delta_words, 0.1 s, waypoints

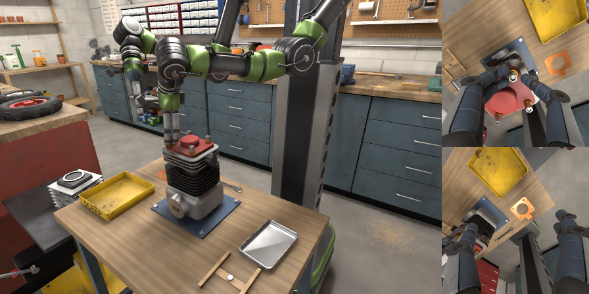R -282 239 834, 0 100 0, -28 0 96, 126, tips 0 -75 146, 12 74 147, -12 74 147. L -160 295 680, -10 99 -4, -32 1 95, 19, tips 0 18 145, 12 -18 147, -12 -18 147. Base. Camera 549, -2 44 90, 100 4 0

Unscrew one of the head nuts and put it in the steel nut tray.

R down 1 away 1 tipaway 0i500500500m500500500 L right 1 up 2 cw 19 tipleft 1 open 1t500500500i500500499m500500500 B501500500
